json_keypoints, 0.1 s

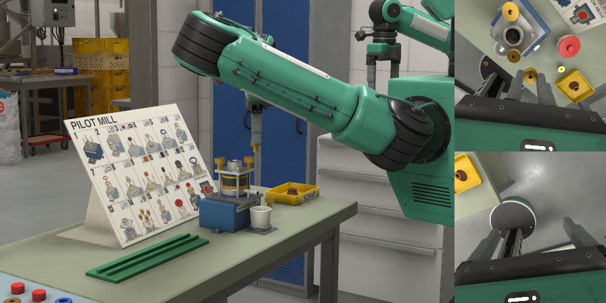R 417 -284 304, -1 0 -100, 0 -100 0, 110. L 471 196 203, 0 -1 -100, 71 -70 1, 24. Camera -549 1366 440, 68 -71 -17, -72 -69 0
{"right": {"points": [418.2, -283.7, 423.9, 417.2, -219.3, 303.6, 417.3, -349.3, 304.2]}, "left": {"points": [471.2, 196.9, 323.5, 486.6, 180.5, 203.6, 455.5, 211.1, 203.3]}}

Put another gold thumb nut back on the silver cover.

{"right": {"points": [418.2, -283.4, 423.9, 417.3, -219.1, 303.5, 417.3, -349.1, 304.2]}, "left": {"points": [463.1, 236.5, 340.8, 472.2, 232.8, 220.7, 452.9, 239.3, 220.8]}}
